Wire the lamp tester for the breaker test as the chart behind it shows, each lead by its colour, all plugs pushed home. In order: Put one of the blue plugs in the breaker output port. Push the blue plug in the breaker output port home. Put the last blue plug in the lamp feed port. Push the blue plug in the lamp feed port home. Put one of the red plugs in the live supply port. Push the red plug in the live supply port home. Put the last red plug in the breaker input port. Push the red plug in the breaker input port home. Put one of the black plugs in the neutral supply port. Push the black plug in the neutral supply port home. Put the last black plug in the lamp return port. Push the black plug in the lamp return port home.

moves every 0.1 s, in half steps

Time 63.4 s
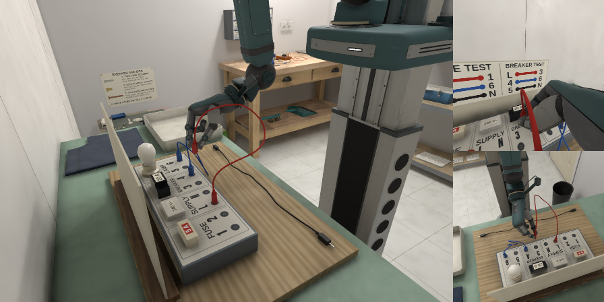C528 R478574396475575439404489526000t515536624i516557626m507545563e514450421

R498580498495506483500t503517494
R500564502499502494500
R502542502
R502522502t502514495i502485494
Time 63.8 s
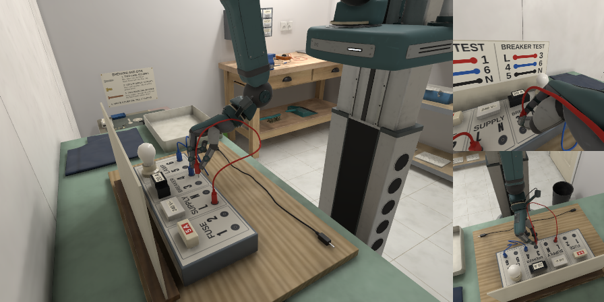C528 R478586395477575438404494528000t515536624i516557626m507545563e510462419

R500508502t502509497i501490496
Rt502508498i501492498
hold
hold
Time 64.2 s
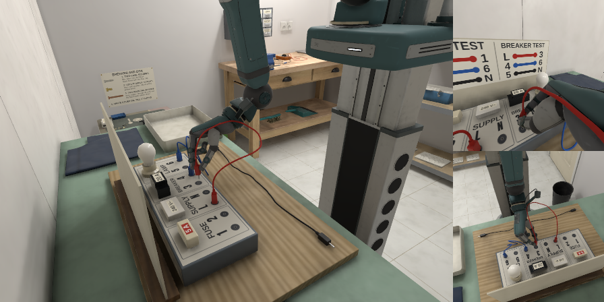C528 R478587396477575438404494528001t516535625i516558626m507545563e509463419

Ri501491497
hold
R500502500502498502500
R500504498505494505500
